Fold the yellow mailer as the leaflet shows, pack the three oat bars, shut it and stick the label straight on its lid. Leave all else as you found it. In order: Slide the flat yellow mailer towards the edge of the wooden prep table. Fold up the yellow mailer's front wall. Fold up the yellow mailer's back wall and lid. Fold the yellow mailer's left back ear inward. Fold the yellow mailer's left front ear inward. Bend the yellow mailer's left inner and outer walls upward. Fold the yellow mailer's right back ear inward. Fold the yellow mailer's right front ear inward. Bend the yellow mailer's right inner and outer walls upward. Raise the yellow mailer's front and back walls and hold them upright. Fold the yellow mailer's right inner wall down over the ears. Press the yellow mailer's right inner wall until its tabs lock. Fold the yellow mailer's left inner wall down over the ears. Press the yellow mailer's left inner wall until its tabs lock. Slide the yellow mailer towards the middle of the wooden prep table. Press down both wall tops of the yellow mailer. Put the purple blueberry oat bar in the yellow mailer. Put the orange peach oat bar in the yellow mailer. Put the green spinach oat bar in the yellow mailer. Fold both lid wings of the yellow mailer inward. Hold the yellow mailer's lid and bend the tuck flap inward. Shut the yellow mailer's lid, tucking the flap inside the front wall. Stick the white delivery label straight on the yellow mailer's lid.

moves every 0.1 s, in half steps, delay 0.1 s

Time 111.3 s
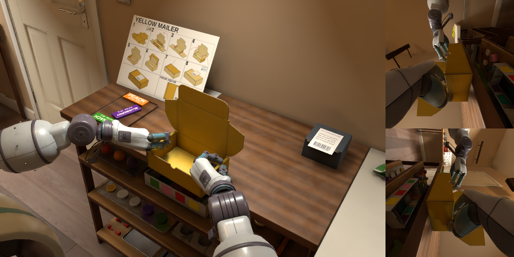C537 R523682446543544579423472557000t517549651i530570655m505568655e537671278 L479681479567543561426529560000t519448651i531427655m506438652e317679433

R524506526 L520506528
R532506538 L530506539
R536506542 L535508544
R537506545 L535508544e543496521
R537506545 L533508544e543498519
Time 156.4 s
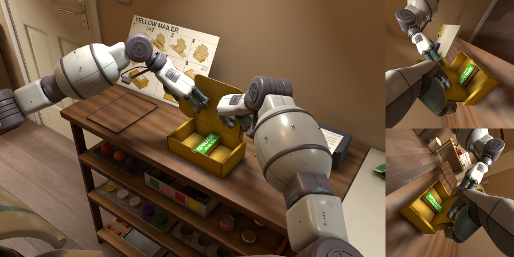C537 R537661472529587541422497563029t519535652i530582653m506586654e555633326 L501661499531587539419503558045t520474653i529409654m506407654e364649464

R485500506499526506500t503509498i500496499m500497499 L508500487496476499500t502494499i500503500
R487498506501522506500t504517496i500492498m500495499e499498504 L510498489494478497500i500503500m499502500
R489500506501518504500t504518494i500491497m500495498 L511498492494480497500t502494499m499501500
R489498506501516504500t503516495 L511498492496484497500i500502500m499501500
R489500506499514506500t502515495i500492498m500493499 L509498491496486499500t502495500m500501500
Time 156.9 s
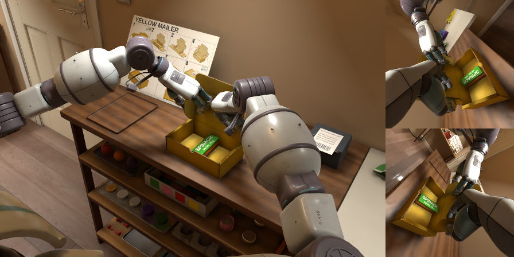C537 R535661473533588534437493578008t522548649i530573651m506580652e554634327 L503661496523588541408506539037t520470652i529414654m506412653e365651463

R493500505499508504500t501510497 Li500502500
Rt502510497i500493499m500495500 L502500498498496500500t501495499m500501500
R498500502500500500500m500497500 L502502500t501495499i500502500
Rt501506498i500496499 L502502500500500500500i500502500m500501500
R500502500500494498500t500502499i500499499m500501500 L498502502502506500500
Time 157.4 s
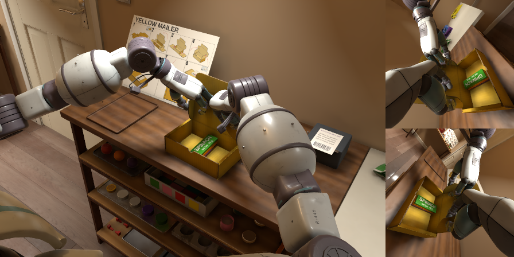C537 R534661473533589532442492581001t522550649i530571651m506573652e554634327 L504661495522589540406507534032t521467652i529416654m506414653e366651463

R503502496501490496500m500501500 L493502503504510501500t501496500m500501501
R505502493499486496500t500501500i500500499 L491500505504514501500t501496500
R506502491499482496500i500499500 L489500504504518503500m500501500
R509502491501480494500i500499500m500501500 L489502508506520503500t500499500i500499500
R511502494501478494500t500501499i500501500m500502500 L491502509506522501500t500503500i500497500m500499500
